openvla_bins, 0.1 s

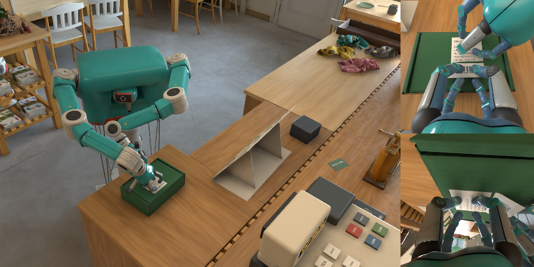R -188 201 1456, 34 52 79, -19 -78 59, 31, tips 0 -22 124, 20 0 123, 0 22 123, -22 0 123. L -243 161 1491, 54 84 7, -4 11 -99, 21, tips 0 17 123, 17 0 123, 0 -17 123, -23 0 124. Base. Camera 1973, 5 -78 -63

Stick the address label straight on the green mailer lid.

128 128 128 128 128 128 68 128 128 128 128 128 128 128 128 128 128 128 128 126 124 126 129 127 129 43 128 128 128 128 128 128 128 128 128 130 128 127 128 128 128
